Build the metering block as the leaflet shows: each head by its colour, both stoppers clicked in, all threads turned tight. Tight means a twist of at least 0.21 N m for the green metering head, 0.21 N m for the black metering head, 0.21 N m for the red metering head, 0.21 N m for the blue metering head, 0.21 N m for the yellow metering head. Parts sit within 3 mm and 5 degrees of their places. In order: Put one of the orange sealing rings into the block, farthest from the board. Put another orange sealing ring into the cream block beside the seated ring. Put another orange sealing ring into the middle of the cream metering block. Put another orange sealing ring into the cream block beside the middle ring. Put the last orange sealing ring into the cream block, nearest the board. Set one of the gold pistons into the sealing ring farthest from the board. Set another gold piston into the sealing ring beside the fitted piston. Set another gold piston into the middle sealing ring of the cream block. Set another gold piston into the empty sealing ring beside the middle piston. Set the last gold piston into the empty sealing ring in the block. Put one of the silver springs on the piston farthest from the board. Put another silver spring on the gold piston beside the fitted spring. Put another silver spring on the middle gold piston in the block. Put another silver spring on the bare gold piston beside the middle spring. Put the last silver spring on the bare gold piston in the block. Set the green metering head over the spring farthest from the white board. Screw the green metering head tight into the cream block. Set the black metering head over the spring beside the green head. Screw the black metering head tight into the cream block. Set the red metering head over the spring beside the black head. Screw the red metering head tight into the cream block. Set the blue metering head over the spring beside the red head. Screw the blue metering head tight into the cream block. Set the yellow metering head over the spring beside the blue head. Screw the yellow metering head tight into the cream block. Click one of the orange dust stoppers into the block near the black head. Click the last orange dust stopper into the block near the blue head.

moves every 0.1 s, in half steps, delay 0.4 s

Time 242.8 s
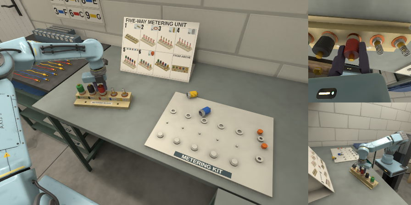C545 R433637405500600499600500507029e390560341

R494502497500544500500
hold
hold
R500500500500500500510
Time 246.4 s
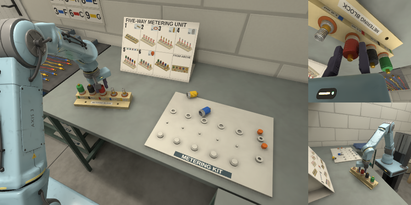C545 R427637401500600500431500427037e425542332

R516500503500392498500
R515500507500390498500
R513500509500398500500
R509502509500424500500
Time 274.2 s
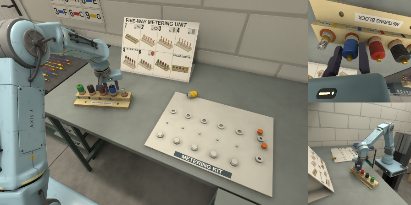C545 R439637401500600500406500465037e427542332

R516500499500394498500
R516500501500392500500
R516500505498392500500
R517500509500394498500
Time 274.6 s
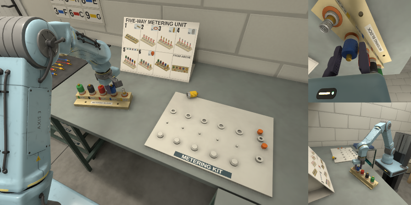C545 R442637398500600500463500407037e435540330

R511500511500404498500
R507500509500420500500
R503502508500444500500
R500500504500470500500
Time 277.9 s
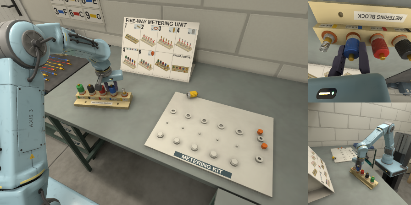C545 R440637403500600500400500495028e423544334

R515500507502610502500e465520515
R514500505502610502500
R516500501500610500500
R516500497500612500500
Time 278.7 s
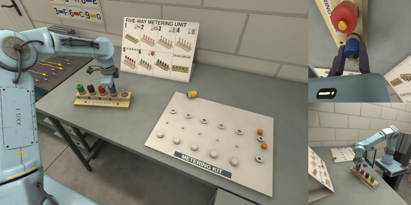C545 R444637406500600499508501600028e408552341

R505502486500612500500e455536512
R501502486500612500500e457538512
R499502486500612500500e457540512
R495502486500610502500e459544512
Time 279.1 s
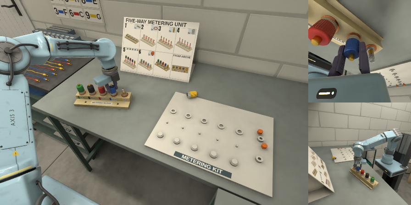C545 R446637405500600500580500560028e401557343

R493502487500610502500
R493500493500576500500
R496500496500532500500
hold
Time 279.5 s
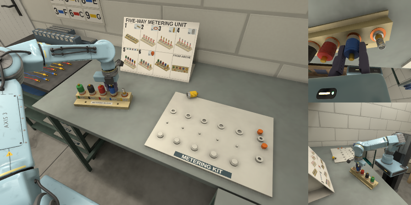C545 R447637402500600500598500479028e392565345

hold
R500500500500500500510
R500500500500500500509
R504500498
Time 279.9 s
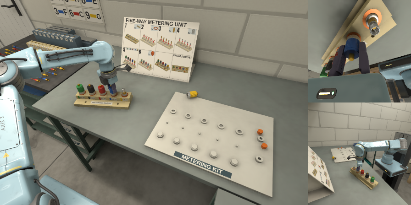C545 R446637400500600500571500430028e386572347

R506500495500496500500
R508500497500476500500
R510500503500450500500
R509500511500420500500
R507500515500398500500
R504498518500390500500
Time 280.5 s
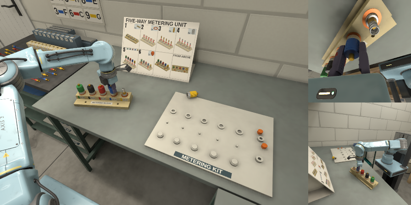C545 R446637400500600500572500430029e386572347

R500498518500388500500
R496498518500388500500
R493500517500390500500
R489500513500388498500
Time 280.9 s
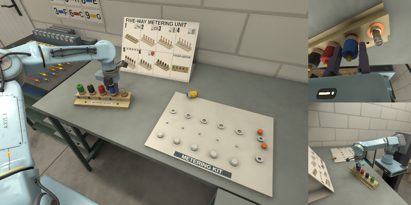C545 R448637402500600500598500479037e393565346

R487500511500388498500e529478489
R485498507500390500500e527480490
R484500505500390500500
R482500500500390500500
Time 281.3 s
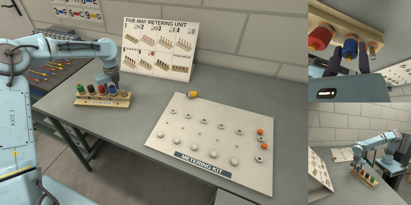C545 R447637406500600500580500560037e402558344

R482500498500388500500
R483500493500388498500
R487500489500390498500
R489500487500390500500
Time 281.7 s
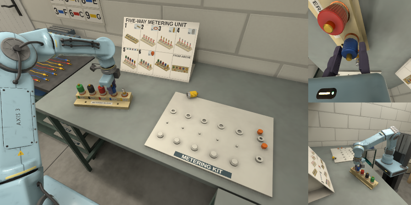C545 R444637407500600500507500600037e409553341

R491500485500390500500
R495500484500390498500
R498500482500388498500e529484483
R502500482500388498500e529484485
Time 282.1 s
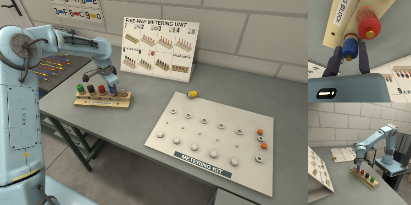C545 R440637406500600500430500571037e416548337

R504500482500388498500
R509500485500390500500
R511502487500390500500
R513500491500390498500
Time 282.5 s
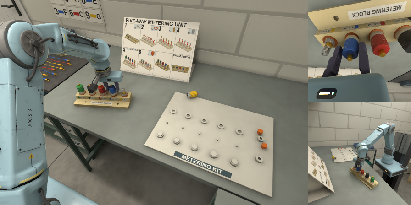C545 R439637403500600500400500494037e424544334

R515498493500388498500
R518500496500388498500
R518500498500390500500
R516500505500392500500
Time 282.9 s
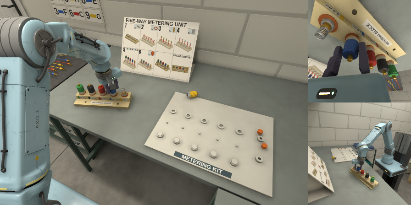C545 R441637399500600500439500421037e432541331

R517500507500398498500
R511500507500420498500
R503500508498446500500
R501500506498468500500
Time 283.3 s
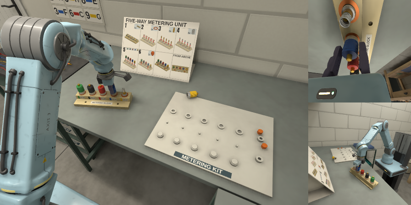C545 R444637398500600500519500402037e442541329

R500500504500480500500e498502502
hold
hold
R500500500500500500500
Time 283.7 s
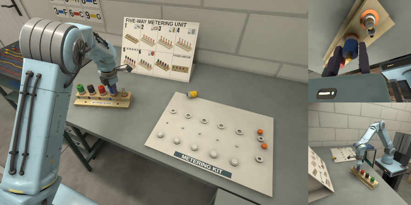C545 R447637400500600500572500431037e449543329

hold
R498500500500500500483
hold
hold
hold
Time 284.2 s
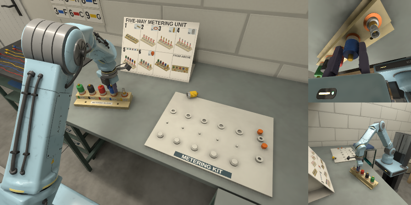C545 R447637400500600500578500438037e448543330

hold
hold
R502500498500504500500
R500500498500522500500
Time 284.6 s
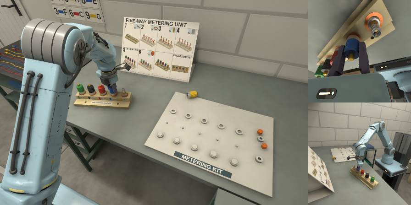C545 R446637400500600500578500438029e448543330

R496500496500548500500
R493500495500578502500
R490500495500598502500
R488500497502608502500
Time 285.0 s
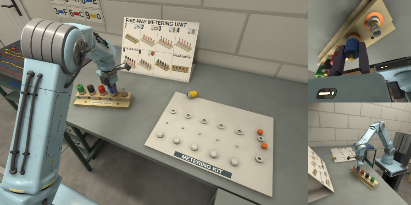C545 R446637400500600500576500435028e448543330

R486500499502610502500
R486500503502612502500
R488500505502612502500
R489500509502610502500
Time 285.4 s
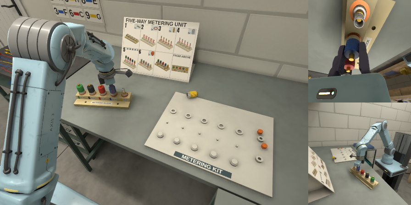C545 R444637399500600499524499403028e443542330

R491500511502610502500e457504510
R493500513502612502500e455508512
R495500514502612500500
R499500514502610500500
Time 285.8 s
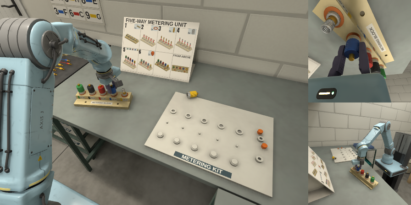C545 R441637400500600499443499418028e434541331

R501500514502610500500
R503500514502608500500
R507500513500612502500
R509500511500612502500
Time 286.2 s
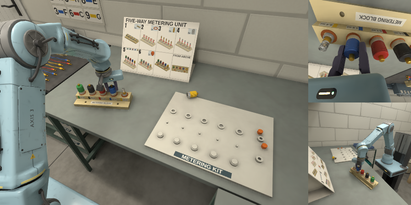C545 R440637402500600499401500489028e425543334

R511500509502610500500
R513500507502608502500e463522515
R514500505502610502500
R514500501500610500500
